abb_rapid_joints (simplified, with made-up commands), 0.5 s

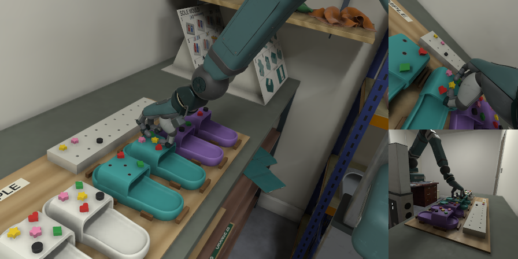R joints 96 42 111 -11 -7, 12 -563 73, -8 -2 -100, 0 -100 2, 15, tips 17 26 106, 17 69 107, 6 43 72. Torso joints 705. Base. Camera 562 -154 518, -76 -42 -50, -56 81 16
MoveAbsJ [95.9,41.6,111.3,-11.2,-7.3], v10, fine, tool0;
g_MoveTo 14.9;
Set_thumb [17.0,26.3,106.5];
Set_index [17.0,69.2,107.4];
Set_middle [6.3,43.1,72.2];
Set_torso [705.3];
Set_base [0.0,0.0,0.0];

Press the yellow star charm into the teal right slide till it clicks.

MoveAbsJ [95.9,38.2,112.4,-4.0,-7.2], v60, fine, tool0;
g_MoveTo 14.3;
Set_thumb [17.0,26.8,106.4];
Set_index [16.9,66.9,107.5];
Set_middle [6.3,43.7,73.9];
